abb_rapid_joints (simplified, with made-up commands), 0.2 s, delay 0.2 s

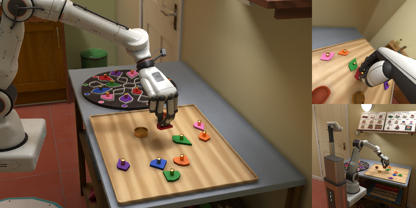R joints -3 12 103 -57 60 65, 655 -73 87, 0 0 -100, 56 -83 0, 4, tips 21 53 176, 34 79 178, 9 77 178, -14 59 82, -31 59 73. Torso joints 359. Base. Camera 508 -1400 789, 8 90 -43, 100 -8 2
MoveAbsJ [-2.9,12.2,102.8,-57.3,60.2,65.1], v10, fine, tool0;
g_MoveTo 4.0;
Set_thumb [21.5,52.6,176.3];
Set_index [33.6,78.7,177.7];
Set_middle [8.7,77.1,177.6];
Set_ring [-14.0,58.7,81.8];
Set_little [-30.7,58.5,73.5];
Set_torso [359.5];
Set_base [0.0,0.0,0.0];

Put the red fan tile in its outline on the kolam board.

MoveAbsJ [-4.7,5.7,111.0,-46.4,42.6,48.3], v300, fine, tool0;
g_MoveTo 0.0;
Set_thumb [22.2,59.2,174.5];
Set_index [32.3,75.3,176.3];
Set_middle [8.4,73.7,175.8];
Set_ring [-14.5,60.7,79.8];
Set_little [-30.8,59.7,72.2];
Set_base [0.0,-0.1,0.0];
